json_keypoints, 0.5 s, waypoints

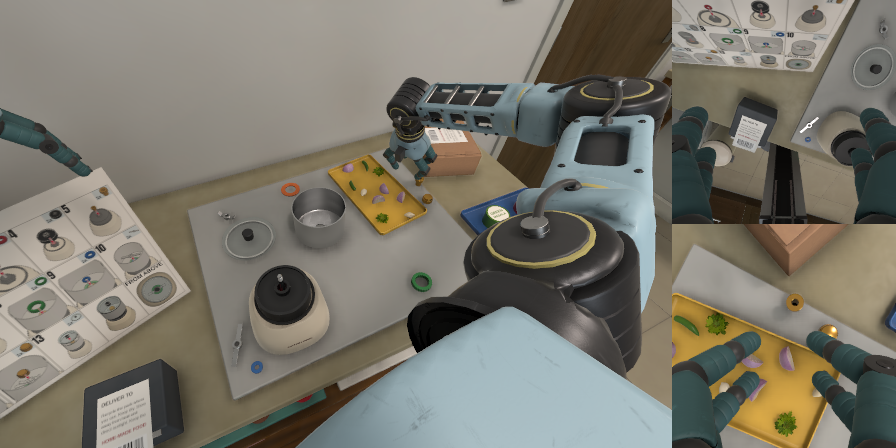R 405 -637 126, 7 -37 -92, -99 -13 -2, 34, tips 19 -25 131, 19 25 131, -19 32 131, -19 -29 131. L 578 0 380, 0 0 -100, 0 -100 0, 112, tips 19 66 131, 19 -66 131, -19 -66 131, -19 66 131. Base. Head -46 50. Camera 107 -59 653, 44 -46 -77, -72 -69 0
{"right": {"points": [396.1, -591.9, 237.0, 431.3, -633.3, 126.7, 377.9, -640.5, 125.5], "thumb": [18.6, -25.2, 131.1], "index": [18.6, 24.9, 130.8], "middle": [-18.6, 31.7, 131.3], "ring": [-18.6, -29.0, 131.3]}, "left": {"points": [578.0, 0.0, 500.4, 577.8, -65.6, 380.3, 577.8, 66.1, 380.5], "thumb": [18.6, 66.1, 131.0], "index": [18.6, -66.1, 131.0], "middle": [-18.6, -66.1, 131.0], "ring": [-18.6, 66.1, 131.0]}, "base": [0.0, 0.0, 0.000], "head": [-0.810, 0.880]}

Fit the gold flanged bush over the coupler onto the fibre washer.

{"right": {"points": [391.2, -668.1, 197.7, 430.0, -712.1, 89.6, 378.0, -725.5, 89.8], "thumb": [18.6, -25.4, 130.9], "index": [18.6, 25.0, 130.7], "middle": [-18.6, 24.8, 131.4], "ring": [-18.6, -24.7, 131.3]}, "left": {"points": [578.5, 0.1, 500.3, 578.1, -65.5, 380.1, 578.1, 66.2, 380.4]}, "base": [-0.2, -0.1, 0.000]}
